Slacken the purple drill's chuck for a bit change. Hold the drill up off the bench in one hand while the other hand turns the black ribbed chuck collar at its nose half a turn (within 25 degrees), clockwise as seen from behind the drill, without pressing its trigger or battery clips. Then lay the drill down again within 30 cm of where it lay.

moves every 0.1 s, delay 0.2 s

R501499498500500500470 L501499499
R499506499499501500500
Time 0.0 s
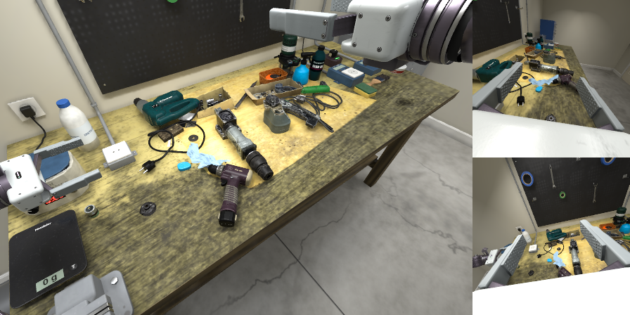C547 R524522338444514582582496557104e621529277 L416597340575507565564514425104e373595229

R497515501498502499500
R493528503496504499500
R490537505494505498500
R487546506492506498500e477489520
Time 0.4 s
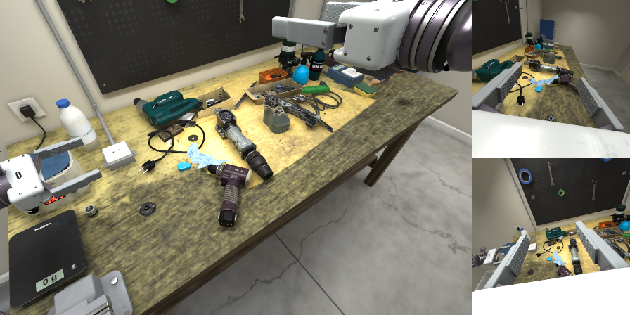C547 R522528339447517583584497555079e619529280 L416597340575507565564514425104e373595229

R485551507491507497500e472478518
R485555507491508497500e466469517
R485556506491508497500e458470520
R486556506491508497500e452474522
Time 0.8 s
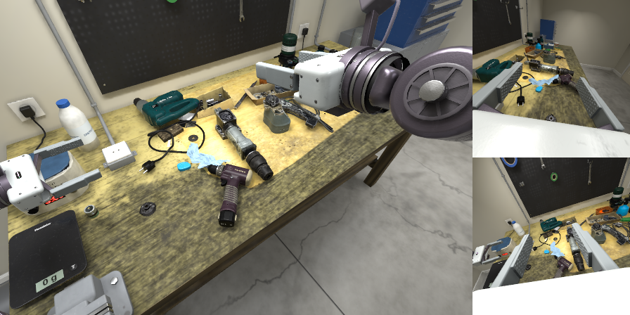C547 R517545342453527584588500548074e612525285 L416597340575507565564514425104e373595229

R486557507490508497500e446478523
R486556507490508497500e443485523
R486556507490508496500e440495524
R486556506491508496500e440500522
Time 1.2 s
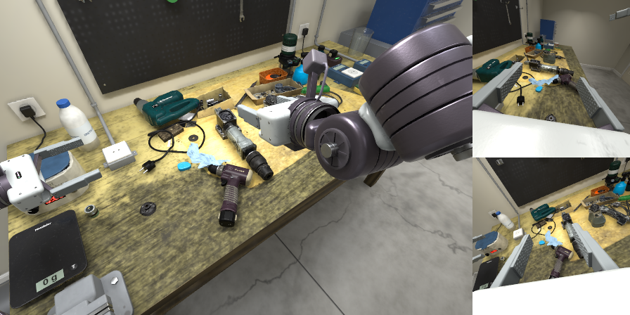C547 R510570346465541584593502537074e588513296 L416597340575507565564514425104e373595229

R486556506491508497500e443509520
R486555505491508497500e450520520
R486556505490508497500e458531520
R486555505490507497500e462535517
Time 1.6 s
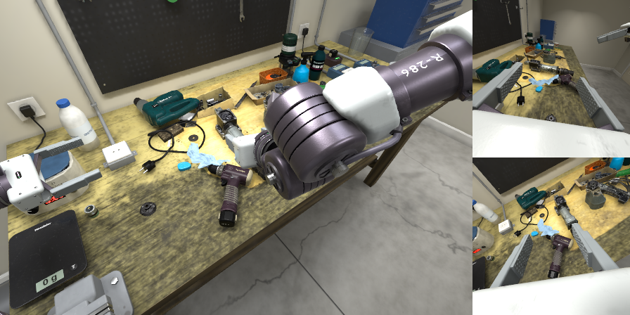C547 R505590348475551582596502528074e571513302 L416597340575507565564514425104e374595229

R485555505491507497500
R487549504492507498500
R489542502493506498500
R492531501495504499500
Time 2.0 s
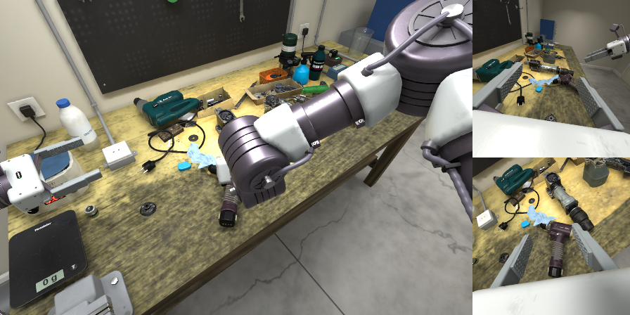C547 R499613351485562577598501518074e555526309 L416597340575507565564514425104e374595229

R494524501496503499500
R497515500497502499500
hold
hold
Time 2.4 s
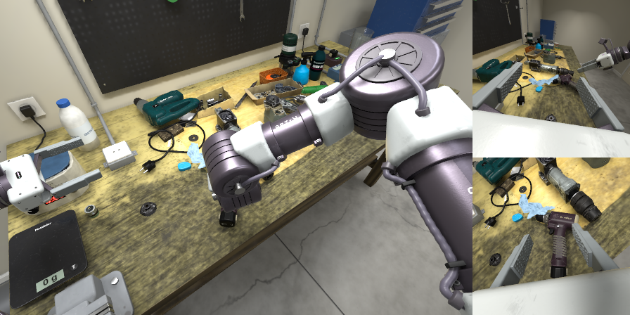C547 R496626353492568573599500512074e547538311 L416597340575507565564514425104e374595229

hold
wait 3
R501498498
hold
hold
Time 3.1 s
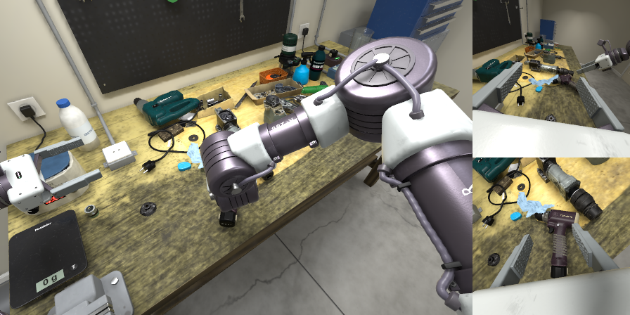C547 R495626352492568573599500512074e547538311 L416597340575507565564514425104e374595229

hold
R502507500500503500500
R503517502500506500500
R504528504500508500500
R504535506500510500500
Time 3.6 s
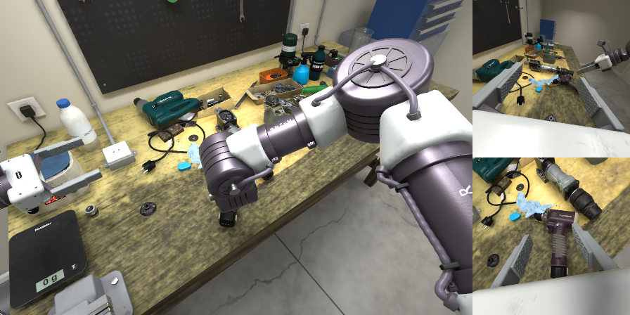C547 R496629353495568573600500508074e545541312 L416597340575507565564514425104e374595229

R505541507501511500500
R504544506501510500500e487547499
R503541504501507500500e493544498
R503534503500505500500e499539497
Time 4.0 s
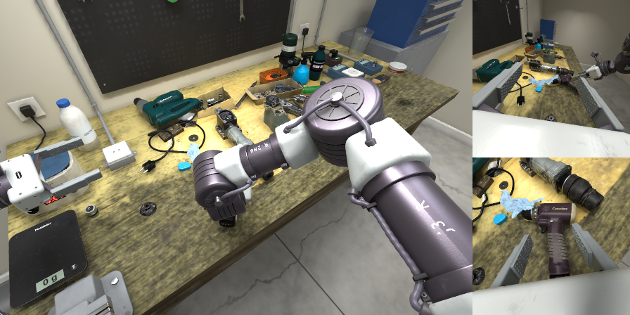C547 R497644356505568573600499494074e539555311 L417597340575507565564514425104e374595229

R502525502e502531496
R502520500500501501500e508527497
R501514500e507520497
R502511499e505516497
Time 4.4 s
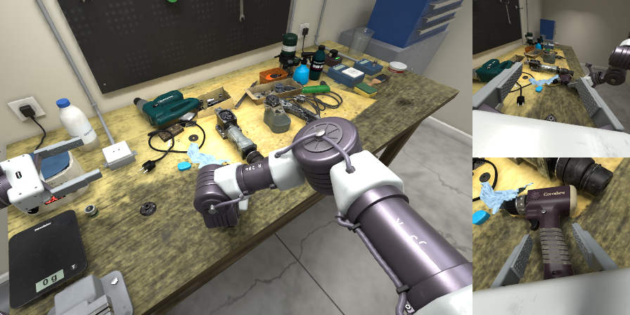C547 R498656357508568573599500489074e540569310 L417597340575507565564514425104e374595228

R500505499e501508498
R501502499500500500500e500504499
hold
hold
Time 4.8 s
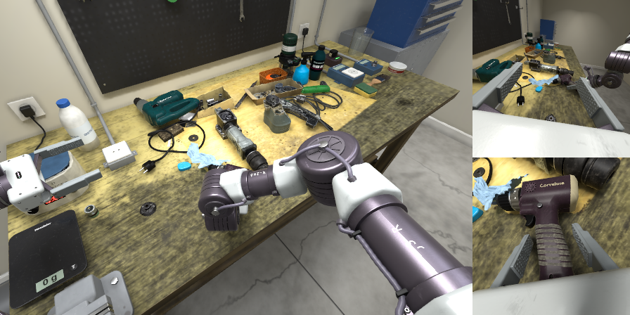C547 R498659358508568573599500489074e541573310 L416597340575507565564514425104e374595229

hold
R501498498500500500460 L501499498500500500460
R501499498500500500460 L501499498500500500460
R501499499500500500460 L501499498500500500460
R501499499500500500460 L501499499500500500460
R501499499500500500460
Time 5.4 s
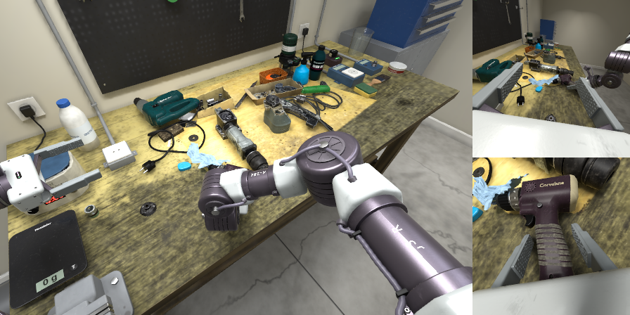C547 R498659358508568573599500489065e541573310 L416597340575507565564514425096e374595228

R501499499500500500460
R500499499501500500460
R500499499501500500490
R501498497501499500490 L505498500500501501500
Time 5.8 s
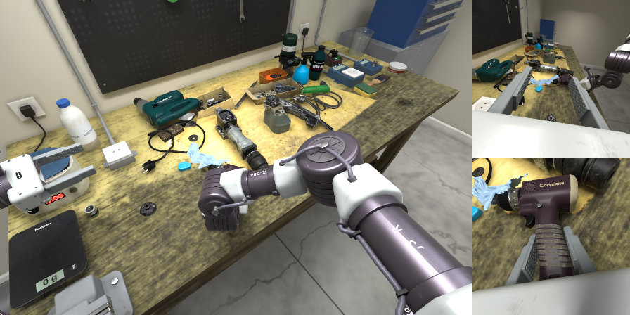C547 R498659358508568572599500489045e542573310 L416597340575507565564514425065e374595229

R503495494503496500490e508501501 L512498503499504502500
R505491490505492500500e517503500 L520498507497507503500
R506485487508490500500e522500503 L528497510495509504500
R505472488508489500500 L534497513494511504500
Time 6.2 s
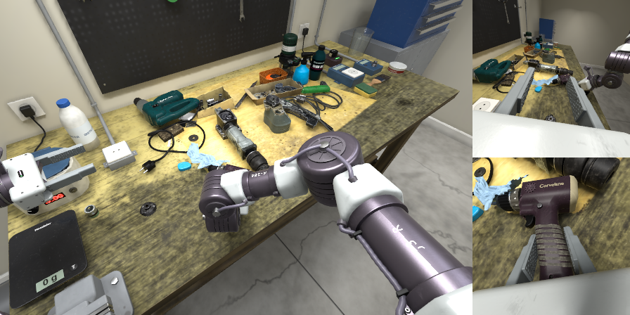C547 R499659356506567574600500493045e545573310 L419597341577509563561514422059e372593232

R502456492507488501500 L539497514493513505500
R499448495503489502500 L538497515493513505500
R499446497502491505500 L535497514494512505500
R500451496501493507500 L532498512494511505500
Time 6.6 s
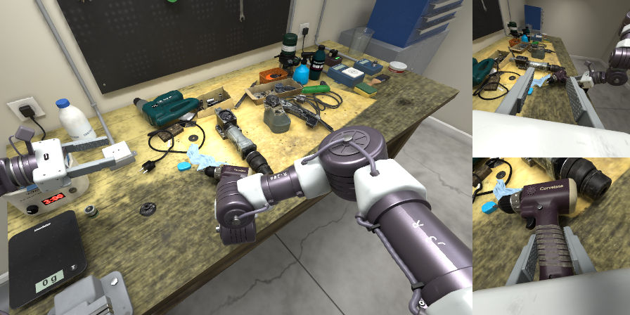C547 R500648352493562578600500509045e554565312 L433596347585519548547510413059e368583249

R501460496501495509500e531470499 L527498509495509505500
R502470495500496510500e532476497 L521497507496507504500
R502474496500497510500 L518498506496506503500
R502475495499497510500 L519498506496506503500
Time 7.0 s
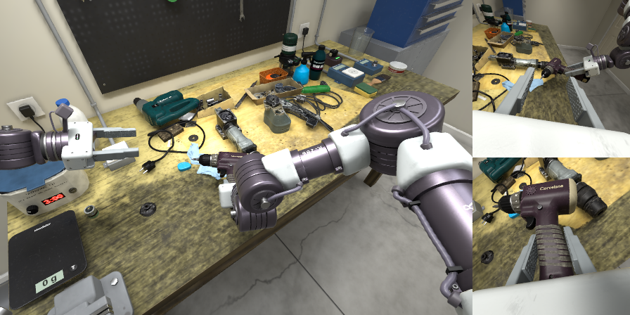C547 R500634350482562576598507518045e563555312 L444596352590527535535506406059e366573261

R501470495499497512500 L524497508496508504500
R502467493498496514500 L528497510495510504500
R503465494498496514500e544489484 L531496511495510505500
R503468494497496513500 L529496510495509505500
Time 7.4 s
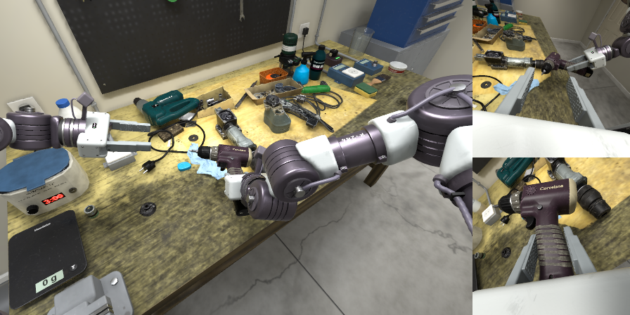C547 R500623349468561573595522523045e581547308 L452596356592533523524501403059e374575279

R502471494498497511500 L524496508496508504500
R500476494499497509500 L517497505497507503500
R499482495500498507500 L511497503498505502500
R500489497 L506497500
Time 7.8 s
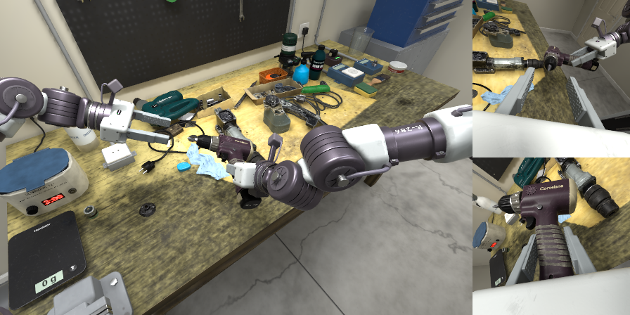C547 R501614347456560567590536526045e591544303 L461596360592539510513495401059e380575291

hold
hold
R500495498 L501499498
R501495498502500502500
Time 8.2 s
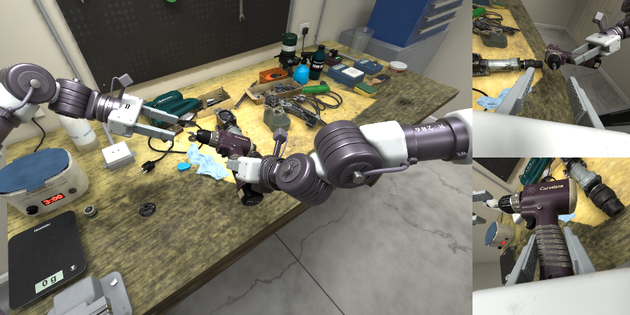C547 R501611346452558566587541527045e595544301 L464595361591540505509494401059e384574297

hold
hold
hold
R500496497502500501500
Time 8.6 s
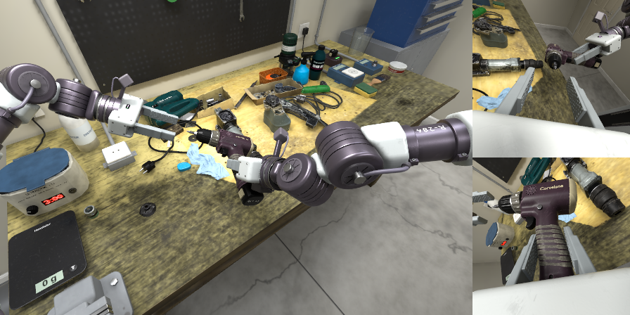C547 R501611346452558566587542527045e596545301 L464595361591540506509494401059e385574297

L501498497
L501498495
R500496498
L501498496
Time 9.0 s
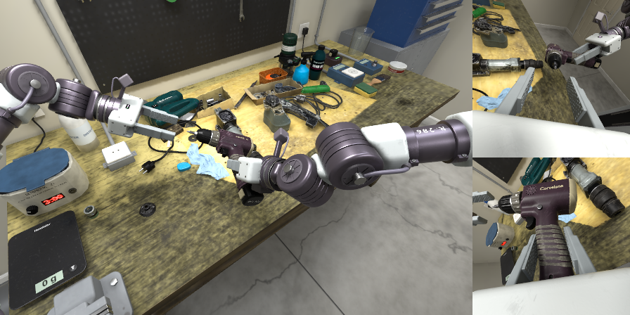C547 R501611346452557566587542527045e596545301 L464595361591540506509494401059e384574297

hold
hold
L510500497
L519503497501499500500
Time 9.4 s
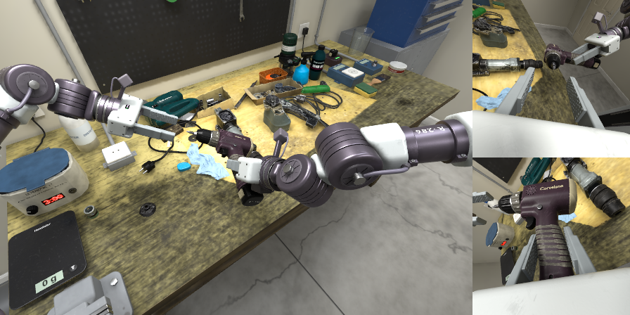C547 R501611346452557566587542527045e596545301 L464595361591540506509494401059e384574296

L529506497
L533508498
L531508499500499500500
L524508499
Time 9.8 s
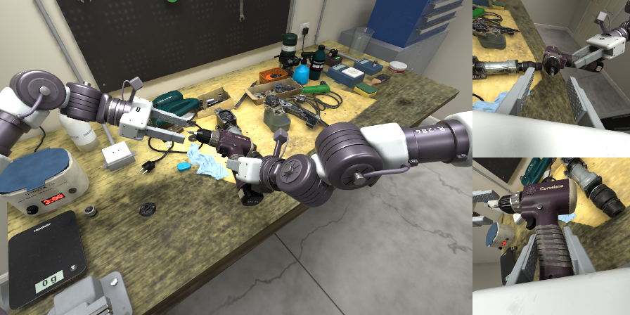C547 R501611346452557566587542527045e596545301 L474597361591540507510494401059e387578298

L517506499
L513504498
L508502498
hold
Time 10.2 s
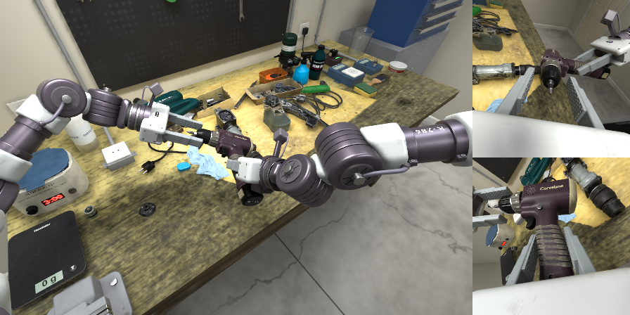C547 R501611346452557566587542527045e595545301 L481600361591540507511494401059e389581299

hold
hold
L500499498500500501460
L500499498500500501460
L501498498501500500460
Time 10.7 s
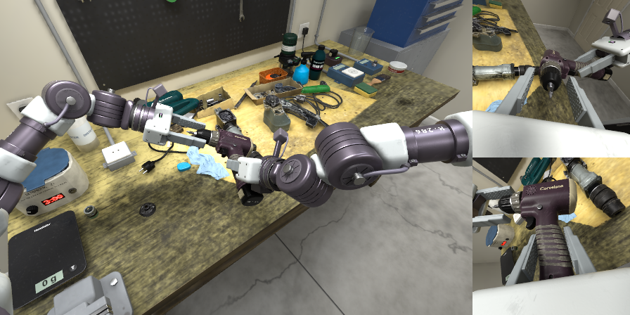C547 R501611346452557566587542527045e596545301 L482601361591540507511494401059e390582300

L501498498501500500460
L501498498500500500460
L501499498500500500463
hold
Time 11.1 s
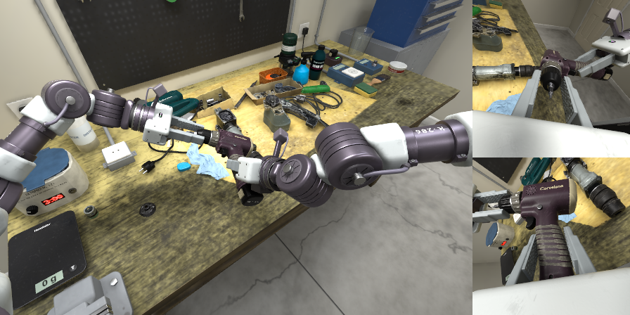C547 R501611346452557566587542527045e596545301 L482600361591541508511495401037e390582300

hold
L501499498495497500500
L501499498485493499500
L501498498472487498500
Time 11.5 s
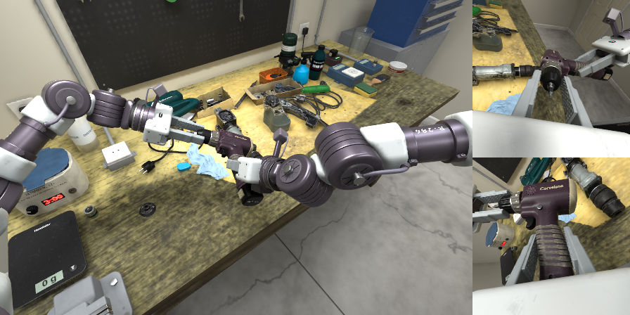C547 R501611346452557566587542527045e596545301 L482601361591541508511493401037e390582300

L501498498459482497500
L501499497452478496500
L501499497448477495500
L501499497448477495500e505504503
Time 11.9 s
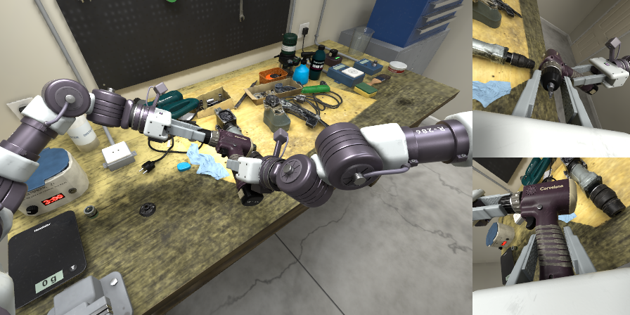C547 R501611346452557566587542527045e596545301 L482601361591541508528454416037e391583301

L502498497448477495500e503501503
L502498497448477496500
L502497497448477495500e502499503
L502498497448477495500
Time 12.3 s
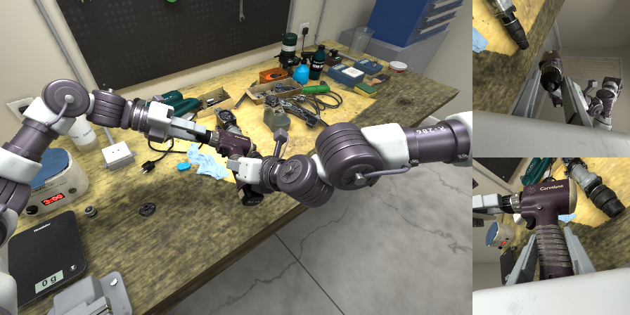C547 R501610346452557566587541528045e596545301 L482601361591541508542412478037e393585301

L502498497448477495500e501498502
L502498497448477495500
L502497497448477495500e503501502
L502497497448477495500e502500501
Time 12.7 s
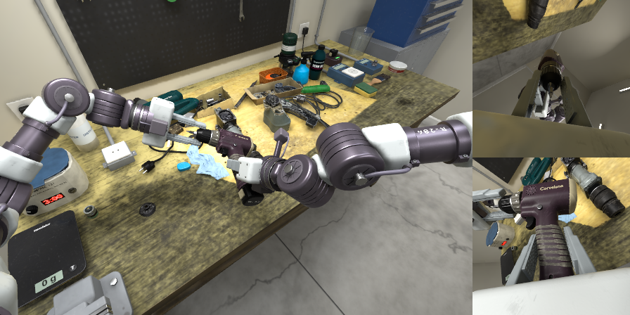C547 R501610346452557567587542528045e596545301 L482601361591542508529426561037e393585301

R500497498501500501500 L502497497449477495500
L502497497453479495500e503502501
L502497498463483496500e501499501
L502497498476489497500
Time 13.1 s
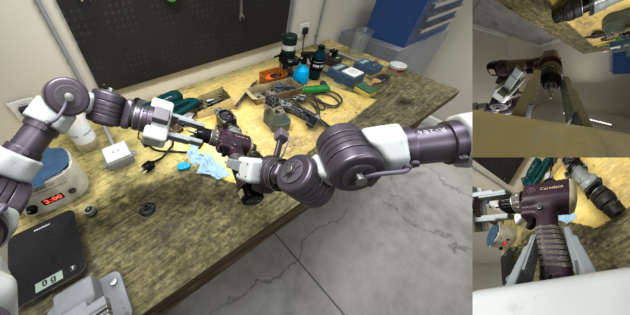C547 R501610346451556567587542528045e596545301 L482601361591542507503477597037e393585301

L502497498489494498500e499497501
hold
hold
hold
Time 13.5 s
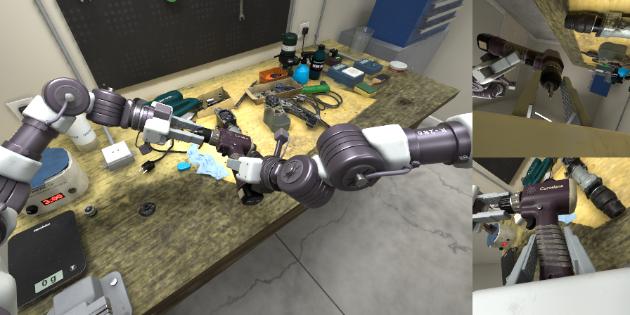C547 R501610346451556567586542527045e596546301 L482601361591541507490506599037e393584301

L502497499501500499523
hold
hold
hold
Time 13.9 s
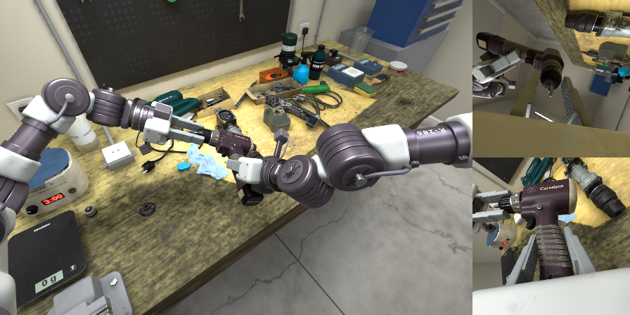C547 R501611346452557566587542527045e596546301 L482600361591541507490506599043e392584301

hold
hold
L494496497
R501496498 L482491496
L470485495
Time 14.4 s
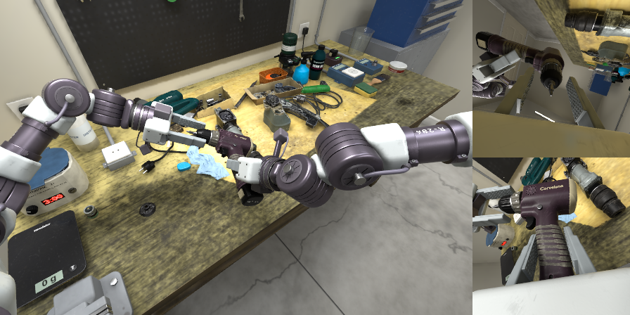C547 R501611346452557567587542527045e596545301 L482600361591541507490506599060e392584300

L461481494e480476490
R498499497502500500500 L461481494e481474490
R495506497502501497500 L466483495e485477492
R490516497503501493500 L478488496e492485496
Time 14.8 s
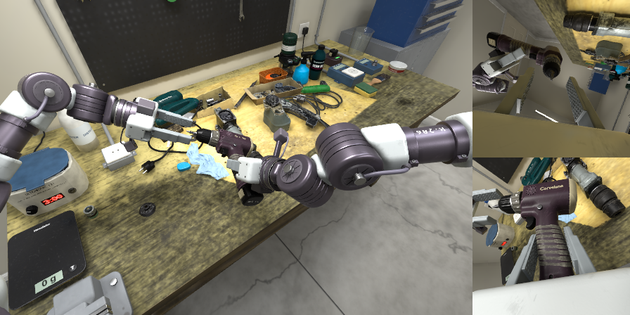C547 R501611346452557566587542527045e596545301 L472596360591540507490505599060e386579297

R486523498504501490500 L490494498e497491499
R483530498504500487500 Le501496503
R481534497504500485500
R480537496504501484500e429511515
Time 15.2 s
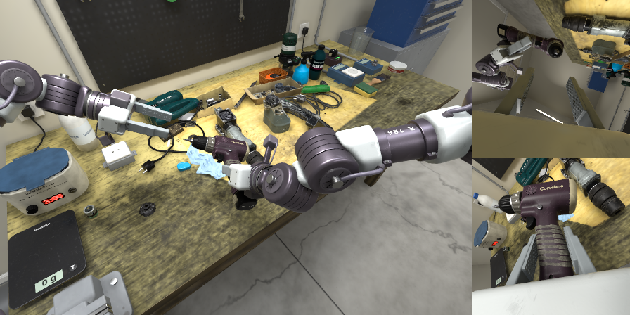C547 R496619346459560569591531527045e580547308 L462591359591541507489505599060e381572294

R478537495505501483500
R482538495504500486500
R487542495503499490500
R496541497502500495500
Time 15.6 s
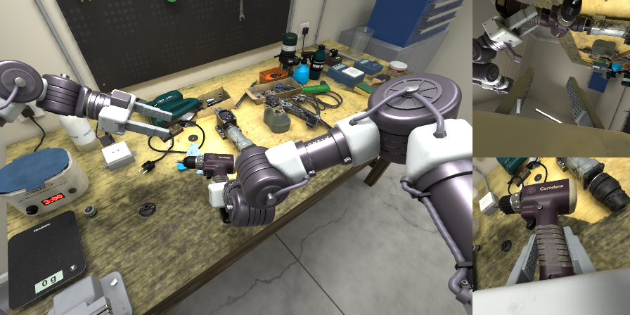C547 R489633346473565571596511526045e558551312 L462591359591541507490506599060e382572294

R501535498e497533496
R503526498e504527496
R503520497501500500500e507522497 L501499497
R501513497e506517497
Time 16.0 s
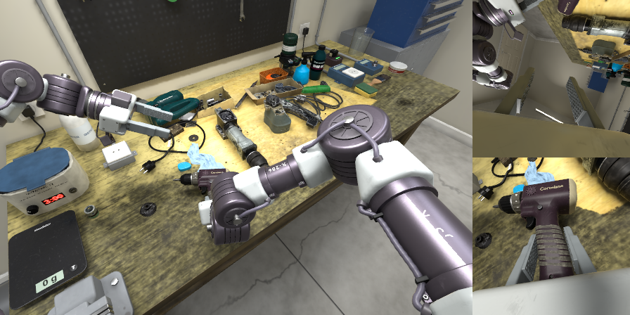C547 R485650346480566572596501527045e549563311 L462591359591541507490505599060e382572294

R501510497e505515496
R501506498e503509498
R502504498e501504499
R502503498e499502499
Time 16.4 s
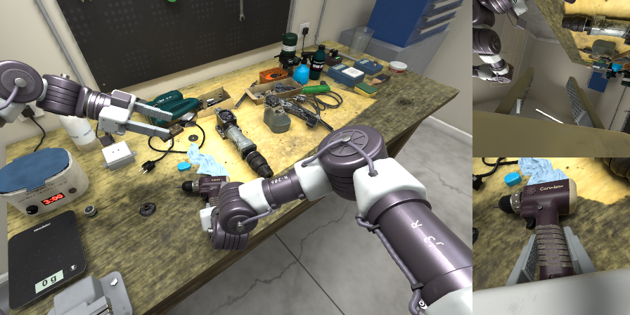C547 R485658346480566572596500527045e551572310 L462591359591540507490505599060e382572294

hold
hold
hold
hold
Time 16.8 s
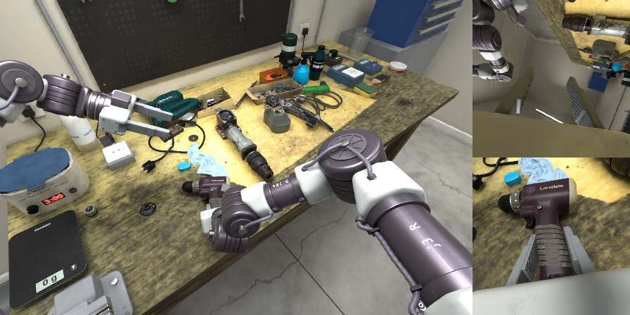C547 R485659346480565573596500527045e551573311 L462591360591541507490505599060e382572294

L502499499
L502499500
hold
hold
L501499498
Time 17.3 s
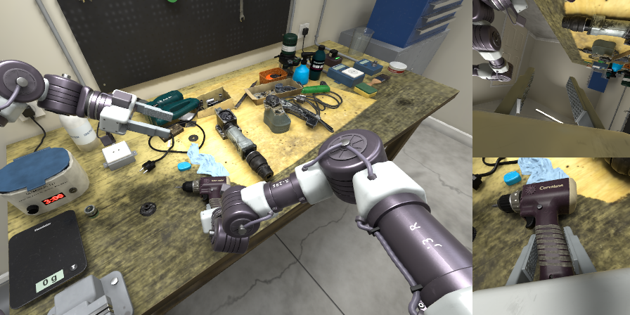C547 R486659346480565573596500527045e551573311 L462591360591540507490505599060e382572295

hold
R501497498501500501500
hold
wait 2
R501496497502500501500
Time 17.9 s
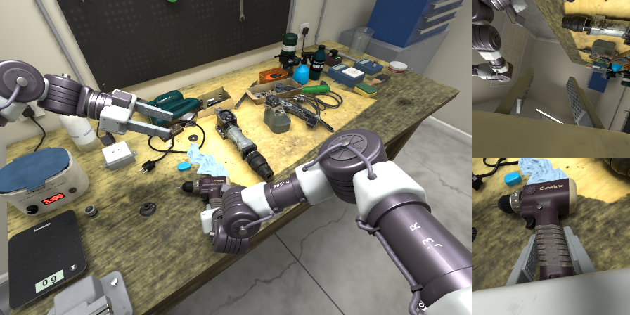C547 R486658346479565573596500527045e551572310 L462591360591541507490506599060e382572294

hold
hold
hold
R500497499501500501529
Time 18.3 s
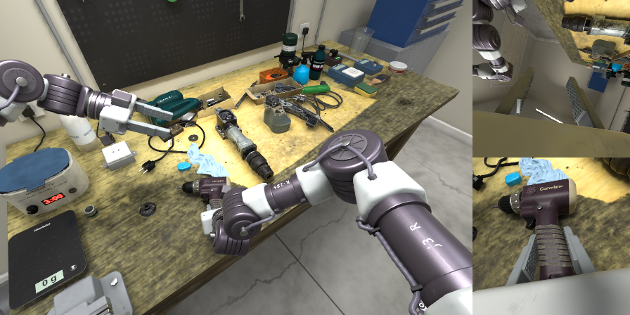C547 R486658345479564574596500527045e551573310 L462591360591541507490505599060e382572294

R500499499499500500500
hold
hold
hold
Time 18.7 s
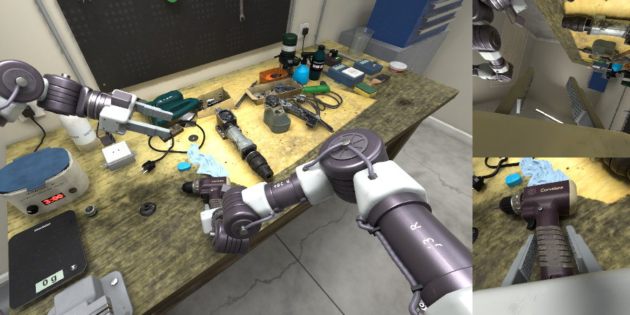C547 R485658346479565573596500527057e551572310 L462591360591541507490505599060e382572295

R501499499
hold
R501493498499500499500
R501483497
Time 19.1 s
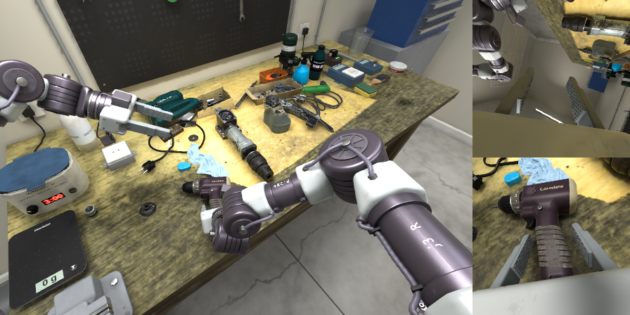C547 R486658346479565573596500527074e551572310 L462591360591541507490505599060e382572295

R501469495500498500500
R502456494502495501500
R502448493505492502500
R500446491506491502500
